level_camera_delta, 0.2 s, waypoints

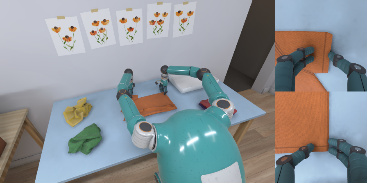R 188 826 1062, 0 100 0, -30 0 95, 31, tips 0 -25 146, 12 24 147, -12 24 146. L -110 825 1041, 0 100 0, 22 0 98, 31, tips 0 25 146, 12 -23 146, -12 -23 146. Base. Camera 843, -4 60 80, 100 6 0

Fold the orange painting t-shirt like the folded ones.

R500504500500500500498t500502499i500498500m500499500 L500504501500500500498t500498500i500501500m500501500 B500500500
